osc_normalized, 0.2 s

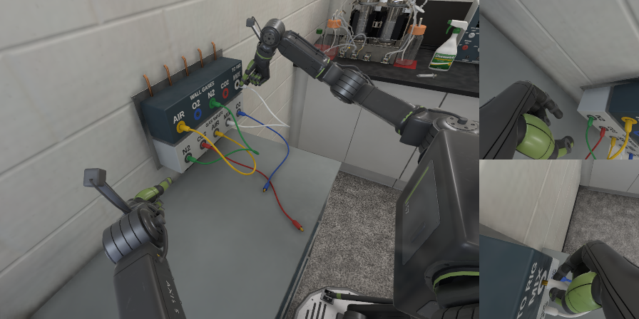R 664 -402 287, 57 42 -71, -9 -83 -56, 0, tips 13 38 124, 16 62 126, 7 45 63, -10 43 56, -22 42 51. L 610 147 284, 15 -95 -27, -75 -29 60, 17, tips 15 -24 124, 15 -69 125, 7 -43 74, -10 -40 66, -21 -39 59. Base. Camera 266 400 694, 35 -66 -66, -90 -44 -4

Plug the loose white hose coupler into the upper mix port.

[0.009, 0.000, 0.006, 0.000, 0.000, 0.000, 1.00, 0.000, 0.000, 0.000, 0.000, 0.000, 0.000, 0.000, 0.000, 0.000, 0.000, 0.000, 0.000, 0.000, 0.000, 0.000, 0.000, -0.002, 0.000, 0.000, 0.000, 0.000, 0.65, 0.000, 0.000, 0.000, 0.000, 0.000, 0.000, 0.000, 0.000, 0.000, 0.000, 0.000, 0.000, 0.000, 0.000, 0.000, 0.000, 0.000, 0.000]
